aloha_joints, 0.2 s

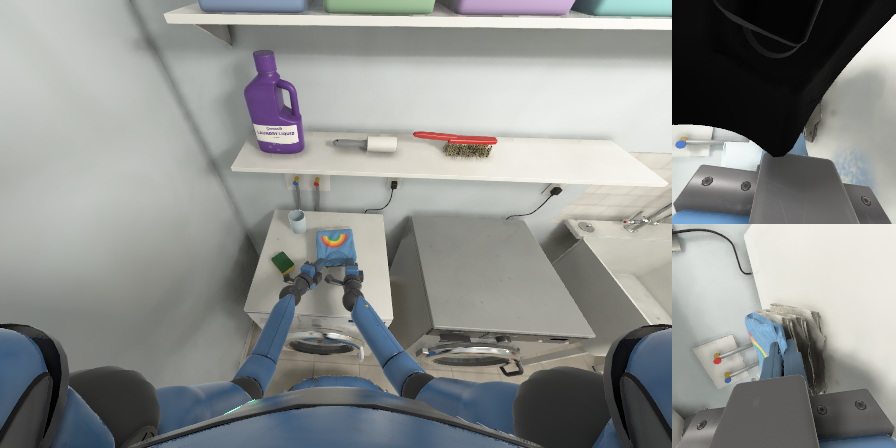R joints -27 1 73 -64 -28 164, 584 -58 75, 90 0 -43, -43 0 -90, 7. L joints -10 -1 73 67 -17 -151, 582 62 74, 82 -42 -39, -43 0 -90, 6. Torso joints 841. Base. Camera 107 0 912, 63 0 -77, 0 -100 0
[-0.183, -0.011, 1.282, 1.162, -0.298, -2.634, 0.07, -0.479, 0.023, 1.277, -1.112, -0.482, 2.859, 0.07, 0.841, 0.000, 0.000, 0.000]

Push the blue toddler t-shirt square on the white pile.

[-0.185, -0.019, 1.323, 1.032, -0.314, -2.504, 0.04, -0.476, 0.020, 1.307, -1.050, -0.495, 2.792, 0.04, 0.841, 0.000, 0.000, 0.000]
